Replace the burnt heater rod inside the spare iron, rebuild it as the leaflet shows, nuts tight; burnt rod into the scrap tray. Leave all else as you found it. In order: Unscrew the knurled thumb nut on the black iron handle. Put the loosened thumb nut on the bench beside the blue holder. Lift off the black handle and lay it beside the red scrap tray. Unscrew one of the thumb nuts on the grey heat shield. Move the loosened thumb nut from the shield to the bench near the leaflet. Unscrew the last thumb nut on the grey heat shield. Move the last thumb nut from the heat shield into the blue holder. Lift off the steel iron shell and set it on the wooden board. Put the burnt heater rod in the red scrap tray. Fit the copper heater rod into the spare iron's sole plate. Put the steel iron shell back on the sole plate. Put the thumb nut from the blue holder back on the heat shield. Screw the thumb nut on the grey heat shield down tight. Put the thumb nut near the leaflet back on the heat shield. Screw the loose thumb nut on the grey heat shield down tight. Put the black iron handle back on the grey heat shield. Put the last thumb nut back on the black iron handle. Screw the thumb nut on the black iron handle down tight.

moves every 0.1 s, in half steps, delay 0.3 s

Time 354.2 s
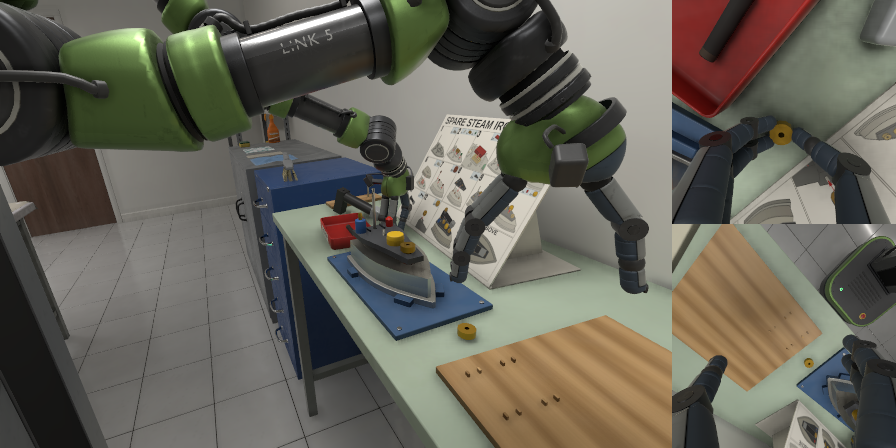C520 R543542324500600500406500534126t500427645i512571647m488572647e441494316 L531580454500600500564500577016t500516645i512483647m488483646e449476428

L497394499i500507498
L497378499t500490496i500508497m500509497
L497370499498498501500t500489496i500509497m500510497
L497368499498496501500
L495370491
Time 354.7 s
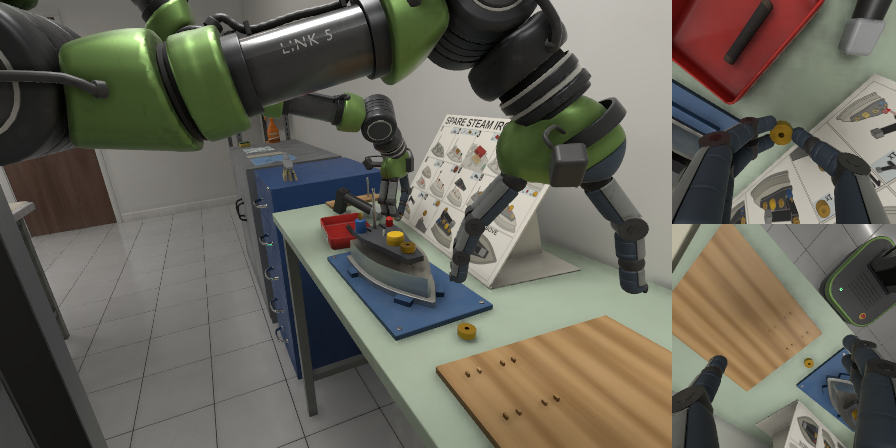C520 R543542324500600500406500534126t500427645i512571647m488572647e441494316 L531568454500600500563500577016t500516645i512483646m488483646e439482426

L492374479500496500500m500510496
L483396452
L472430421500496500500
L463462394
L459484380499496503500
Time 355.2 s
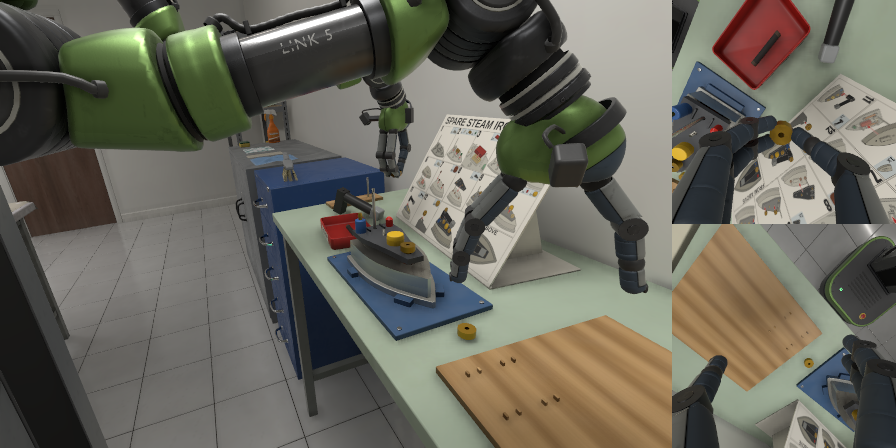C520 R543542324500600500406500534126t500427645i512571647m488572647e441494316 L531541452500600500562500579015t500516645i512484646m488483647e434485425

L459494376
L458500374498496501500
L459512380
L462536392500496500500
L470564418
